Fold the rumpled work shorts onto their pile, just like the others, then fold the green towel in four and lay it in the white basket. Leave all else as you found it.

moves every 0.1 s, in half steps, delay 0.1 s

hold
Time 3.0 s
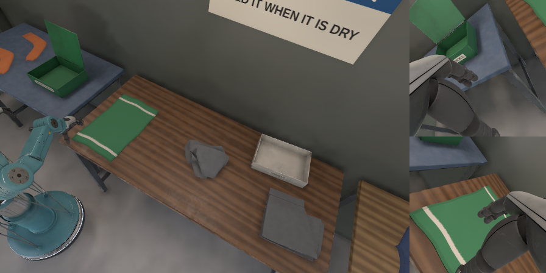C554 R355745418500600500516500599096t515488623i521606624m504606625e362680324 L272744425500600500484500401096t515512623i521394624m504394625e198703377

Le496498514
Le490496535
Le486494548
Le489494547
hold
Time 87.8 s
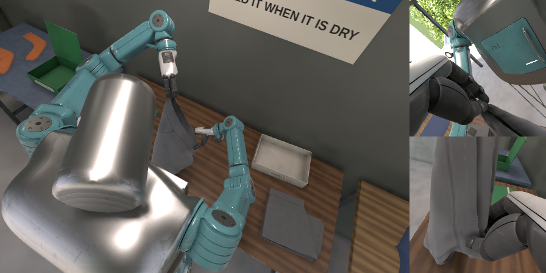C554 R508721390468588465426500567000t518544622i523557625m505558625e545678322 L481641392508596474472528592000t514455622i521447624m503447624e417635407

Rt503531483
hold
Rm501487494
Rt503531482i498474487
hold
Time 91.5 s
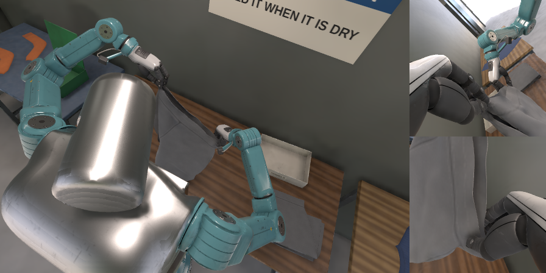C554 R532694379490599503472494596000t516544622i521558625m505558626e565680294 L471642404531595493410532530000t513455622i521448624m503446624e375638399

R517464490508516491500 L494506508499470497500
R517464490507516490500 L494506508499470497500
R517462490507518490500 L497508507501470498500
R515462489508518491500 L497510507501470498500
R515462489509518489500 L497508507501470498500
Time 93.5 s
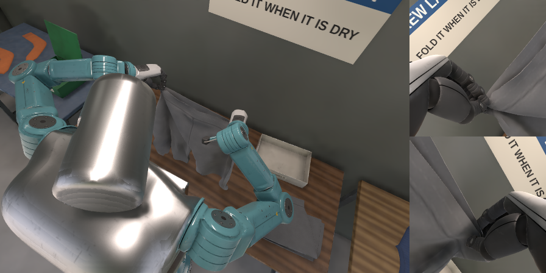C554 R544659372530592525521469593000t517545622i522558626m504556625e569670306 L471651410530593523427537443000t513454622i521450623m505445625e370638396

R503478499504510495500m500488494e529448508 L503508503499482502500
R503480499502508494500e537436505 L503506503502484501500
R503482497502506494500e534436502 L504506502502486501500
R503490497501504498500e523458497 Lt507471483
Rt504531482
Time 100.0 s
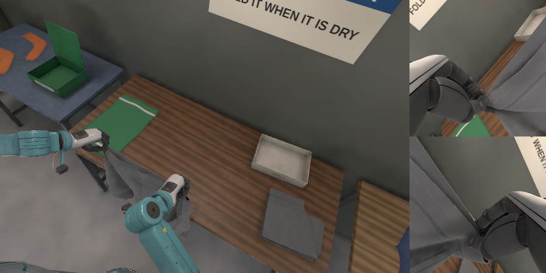C554 R496681319531595509534480592000t517545622i522558626m503555624e512664235 L423681358515598515433521429000t513452621i521451623m506443626e327651329

R500512500e498518499 L497514501e501518498
R500524500e494534499 L497524501e503534499
R503532499e493546501 L497532501e503546497
R503538499e493552501 L497538501e503552497
R501546498e493558501 L497546501e503558497
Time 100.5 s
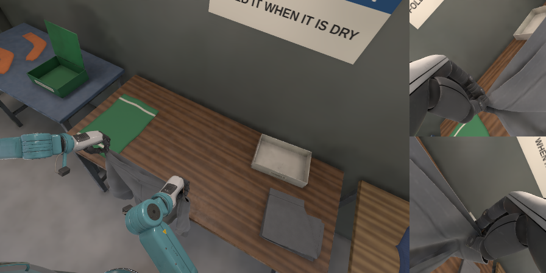C554 R496685319531595509534480592000t517545622i522558626m503555624e511670236 L423685358515598515433521429000t513452621i521451623m506443626e328657329

R500552500e492562499 L498552499e503560497
R502556501e490562498 L499556502e504562495
R502550501e494556499 L499550502e503556497
R503548499e496554500 L497548501e503554499
R501544498e497554501 L498546499e502552501
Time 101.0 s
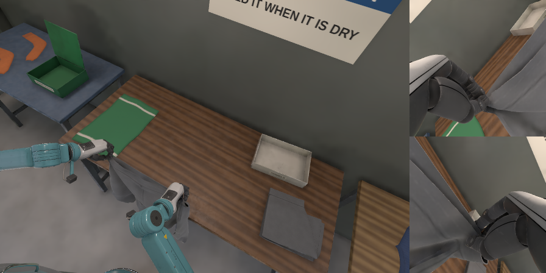C554 R496698319531595509534480592000t517545622i522558626m503555624e509686235 L423698358515598515433521429000t513452621i521451623m506443626e328673328

R500546500e497554503 L498546499e502554501
R500544500e497552503 L497546501e502554501
R500546500e497554501 L497548501e502554501
R501546498e497554501 L497548501e502554501
R503548499e497554501 L498548499e502554501
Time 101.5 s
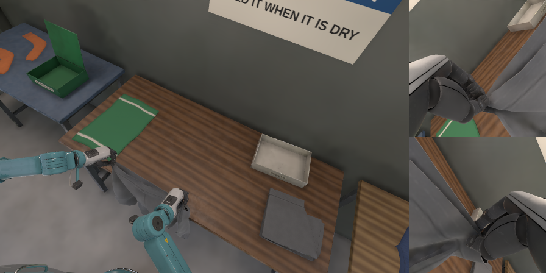C554 R496710319531595509534480592000t517545622i522558626m503555624e508700236 L423710358515598515433521429000t513452621i521451623m506443626e329687328

R502546501e497552503 L498544499e504552502
R500542500e496550505 L497542501e503550503
R500544500e497552503 L497544501e503550503
R503544499e498552504 L498544499e503550503
R503544499e498552504 L498546499e503552503
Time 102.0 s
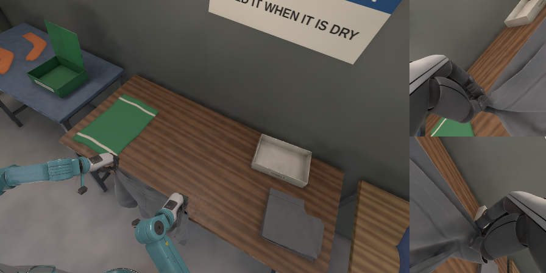C554 R496724319531595509534480592000t517545622i522558626m503555624e507716237 L423723358515598515433521429000t513452621i521451623m506443626e329703328

R500544500e498552504 L499546502499500502500e504552502
R500544500e498550506 L497544501e503550503
R500542500e498552506 L497542501e503550503
R501546498e497554503 L498546499e503552503
R503546499e498554504 L498546499e503552503
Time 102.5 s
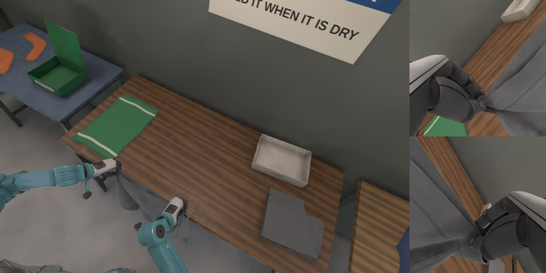C554 R496734319531595509534480592000t517545622i522558626m503555624e507727238 L423733358515598515433521428000t513452621i521451623m506443626e330714329

R503546499e498554506 L497546501e503554503
R500544500e497554507 L497546501e503554503
R500544500e497554507 L498546499e503554503
R500542500e497554507 L498542499e505552504
R501544498e495554507 L497544501e505554504
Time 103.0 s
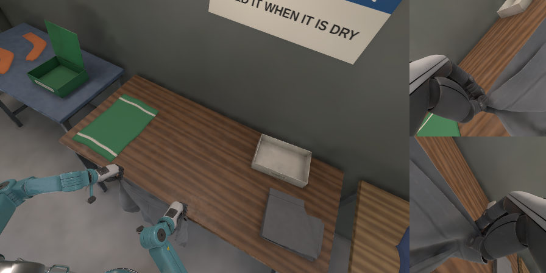C554 R496746319531595509534480592000t517545622i522558626m503555624e506741239 L423745358515598515433521428000t513452621i521451623m506443626e331728330

R501540498e495554507 L497542501e505554504
R500534500e495552511 L498536499e506550507
R502526501e496546516 L498526499e508544508
R503516499e493534510 L498516499e507534503
R501506498e493518506 Le505520498
